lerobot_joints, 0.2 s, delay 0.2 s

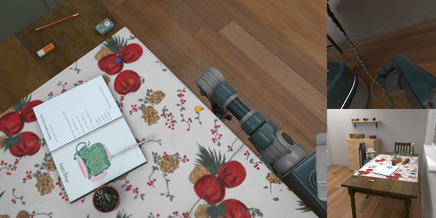R joints -48 97 -56 104 57 69 50, 128 -322 201, 8 82 -57, 100 -9 1, 0, tips 16 42 125, 23 49 125, 7 47 125, -11 43 56, -22 42 51. Torso joints 102. Camera 521 -145 1669, -19 -33 -92, -81 58 -4
{"j1.pos": -47.7, "j2.pos": 96.9, "j3.pos": -55.8, "j4.pos": 103.8, "j5.pos": 57.5, "j6.pos": 69.2, "j7.pos": 50.0, "grip.pos": 0, "thumb_x.pos": 16.2, "thumb_y.pos": 42.5, "thumb_z.pos": 124.6, "index_x.pos": 23.5, "index_y.pos": 49.1, "index_z.pos": 125.3, "middle_x.pos": 7.1, "middle_y.pos": 46.8, "middle_z.pos": 124.6, "ring_x.pos": -10.5, "ring_y.pos": 43.3, "ring_z.pos": 55.6, "little_x.pos": -22.2, "little_y.pos": 42.0, "little_z.pos": 50.6, "t1.pos": 102.1}

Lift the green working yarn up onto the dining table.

{"j1.pos": -47.7, "j2.pos": 96.8, "j3.pos": -55.8, "j4.pos": 103.8, "j5.pos": 57.5, "j6.pos": 69.2, "j7.pos": 50.0, "grip.pos": 0, "thumb_x.pos": 16.8, "thumb_y.pos": 57.2, "thumb_z.pos": 118.6, "index_x.pos": 21.2, "index_y.pos": 41.6, "index_z.pos": 122.2, "middle_x.pos": 5.7, "middle_y.pos": 40.9, "middle_z.pos": 121.2, "ring_x.pos": -10.8, "ring_y.pos": 43.6, "ring_z.pos": 55.4, "little_x.pos": -21.6, "little_y.pos": 41.3, "little_z.pos": 51.1, "t1.pos": 102.1}
